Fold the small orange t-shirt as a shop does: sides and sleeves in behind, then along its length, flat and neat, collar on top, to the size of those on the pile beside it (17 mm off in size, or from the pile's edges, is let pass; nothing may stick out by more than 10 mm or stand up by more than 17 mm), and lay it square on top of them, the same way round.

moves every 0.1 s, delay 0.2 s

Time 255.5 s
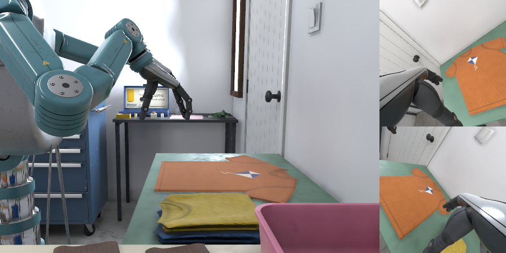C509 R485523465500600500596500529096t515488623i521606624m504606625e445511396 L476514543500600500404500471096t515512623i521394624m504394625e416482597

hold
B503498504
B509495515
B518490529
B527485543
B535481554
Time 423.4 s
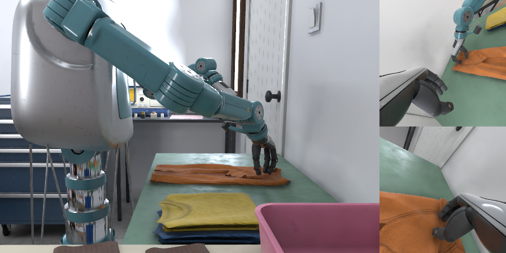C509 R562571502500600500574500567026t515526624i521567626m504568625e496504436 L537535562500600500417500556030t515476624i521430625m504430626e462508616

R505500494
R504499496
R503498497
R502496498
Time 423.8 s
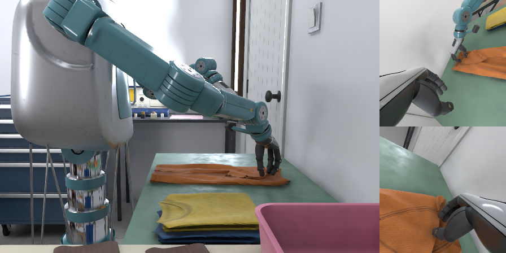C509 R564571500500600500574500567026t515526624i521567626m504568625e496504436 L537535562500600500417500556030t515476624i521430625m504430626e462508616

R501492498
R501487499
R501484500
R501484499
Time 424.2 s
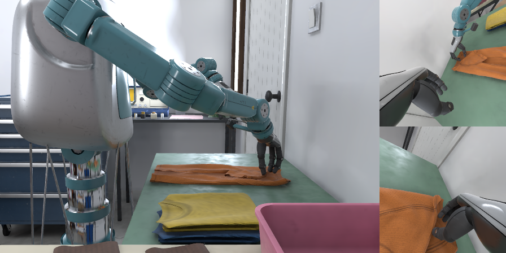C509 R564568499500600500574500567026t515526624i521567626m504568625e496502434 L537535562500600500417500556030t515476624i521430625m504430626e462508616

R500485498500501500500
R499485497500503500500
R498486496500505500500t500499500i500501500m500501500
R497487494500505500500
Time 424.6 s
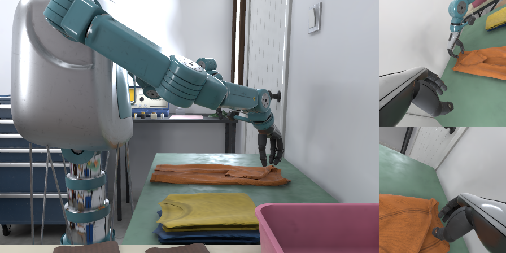C509 R564561498500600500576500565026t515526624i521567626m504568625e497500431 L537535562500600500417500556030t515476624i521430625m504430626e462508616

R495487493500505500500
R493487490500505500500
R492487489500505501500t500499500
R491488487500505501500
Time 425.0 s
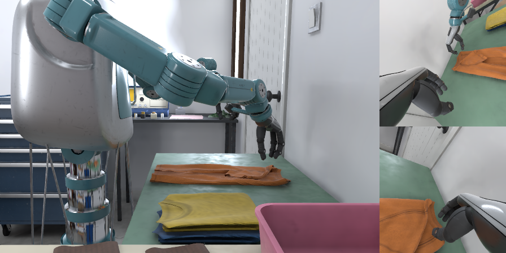C509 R562555495501600500581499559028t515526624i521568626m504569625e496499425 L537535562500600500417500556030t515476624i521430625m504430626e462508616

R490488486500505500500i500501500m500501500e496494481
R488487485500505500500
R487487483500505500500t500499500
R486488482500505501500
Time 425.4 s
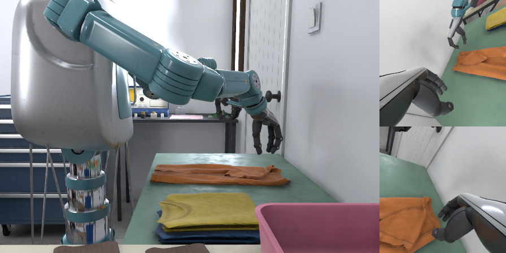C509 R558550489500600500585499553029t515525624i521569626m504569625e494498417 L537535562500600500417500556030t515476624i521430625m504430626e462508616

R486488481500505501500
R486490482499504500500
R487492485499504500500
R490494488500503501500
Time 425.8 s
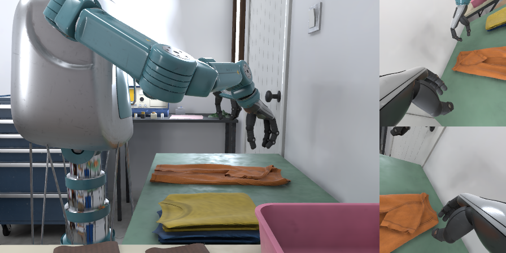C509 R552545481501600500588500547030t515524624i521569626m504569625e490496408 L537535562500600500417500556030t515476624i521430625m504430626e462508616

R494495492500502501500
R497497496
hold
hold
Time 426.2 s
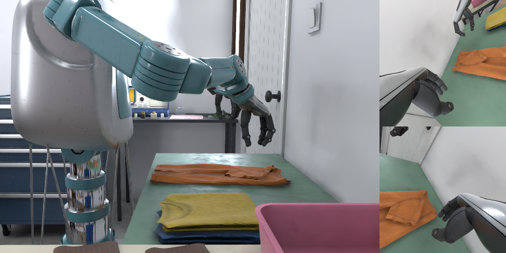C509 R548542477500600500590500544030t515524624i521569626m504569625e488496405 L537535562500600500417500556030t515476624i521430625m504430626e462508616

R502501501500499500500t500499500i500501500m500501500 L501501496t500501500m500499500
R504502503 L503502490500498500500t500502500i500498500m500498500
R507503505500498500500i500501500m500501500 L506504483500497500500
R508504507500497500500t500498500i500502500m500502500 L507506479500496500500t500502500m500498500
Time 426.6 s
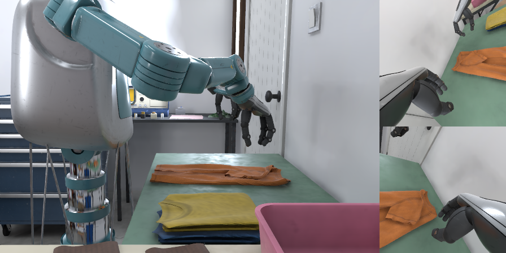C509 R550543478500600500589500545032t515524624i521570626m504570625e488496405 L538536559500600500416500554033t515477624i521429625m504429626e463509614

R510506509500496500500 L509508474500494500500t500503500i500498500m500498500
R512507510500495499500t500498500i500502500m500502500 L510510470500493500500
R512509511500495499500 L511511469500493500500t501503500i500497500m500497500
R512510510500495500500t500498500i500502500m500502500 L510512469500492500500i500498500
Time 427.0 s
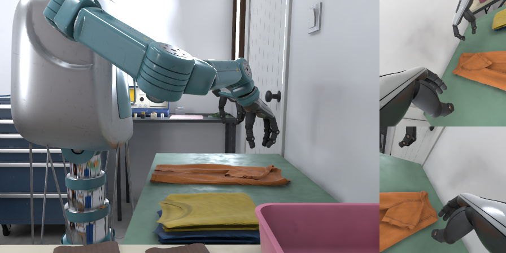C509 R554545482500600500587500550035t515522624i521572626m504572625e491496410 L542539549500600500412500548037t515479624i521427625m504427626e468513605

R512510510501495500500 L510513471500492500500t500504500i500496500m500496500
R511510509501494500500t500498500i500502500m500502500 L509514472500493500500t500502500i500498500m500498500
R510511508500494500500t500498500 L509515474500493499500t500504500i500496500m500496500
R509511508500495499500t500498500i500502500m500502500 L508515476500492499500t500502500i500499500m500498500
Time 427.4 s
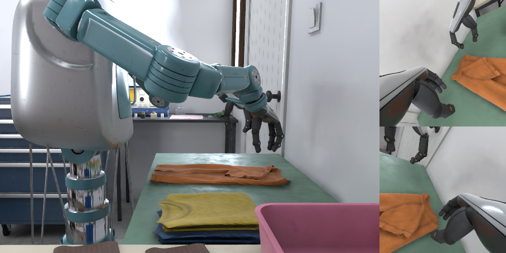C509 R559550486500600500582500557039t515520624i521574626m504574626e493497415 L546544536499600500407499538044t515483624i521423625m504423626e473517593

R508512508500495499500t500498500 L507515479500492500500t500505500i500496500m500496500
R508513507500495500500t500498500i500502500m500502500 L506515480500492500500t500502500i500498500m500499500
R507513507500495500500 L506516482501492499500t500504500i500495500m500496500
R506513506500495500500t501498500i500502500 L505517485501493499500t500502500i500498500m500498500
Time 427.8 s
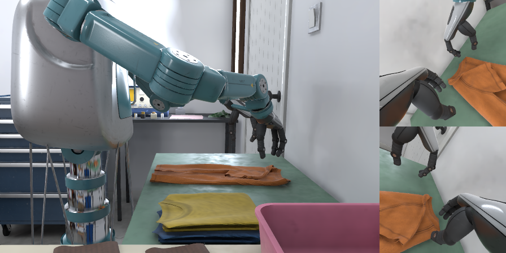C509 R563556490500600500577500564044t515518624i521576626m504577626e495498421 L549552526499600500403499525051t515486624i521420625m504420626e475520583

R505514505500496500500m500501500 L504517488500494500500t500504500i500497500m500496500
R504514504500496500500 L504518489500495500500i500498500
R503515504t500499500 L504519490e501501490
R503516504 L504519491
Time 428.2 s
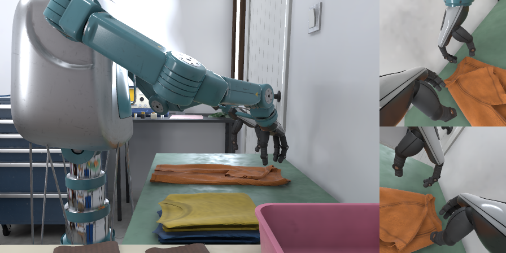C509 R565562492500600500573500568047t515516624i521578626m504578626e496499426 L551560520499600501401499516059t515490625i521416626m504416626e475521575

R503516503 L503519493
R503516503 L502519494
R502515502 L501518496
R501512501 L501515497
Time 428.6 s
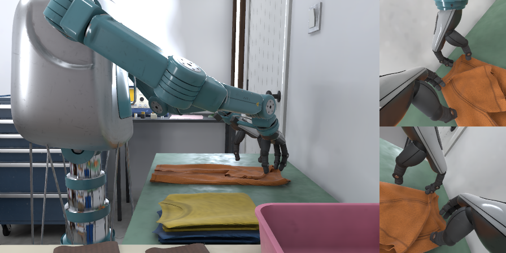C509 R566568493500600500573500568047t515516624i521578626m504578626e496502431 L553567518499600501401499516060t515491624i521416626m504416626e475522571

R500509500 L501511498
R500506501 L500507499
L500504500
R500501500
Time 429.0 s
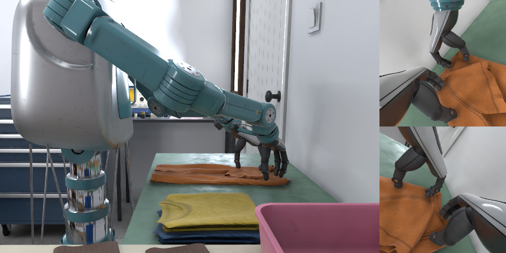C509 R566572493500600500573500568047t515516624i521578626m504578626e496503434 L553572517500600501401500516060t515491624i521416626m504416626e474522569

hold
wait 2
R500501500 L500501501
hold
R500501500 L500501500
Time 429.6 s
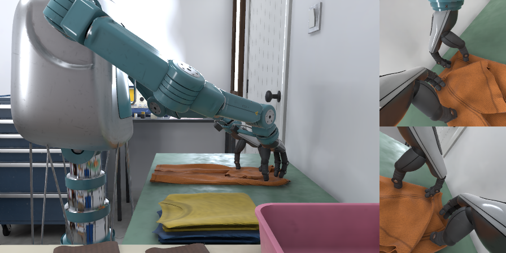C509 R566572493500600500573500568047t515516624i521578626m504578626e496503434 L553573517500600501401500516060t515491624i521416626m504416626e474523569

R500501500 L500501500
R500502500 L500502500
hold
R500501500 L500502500
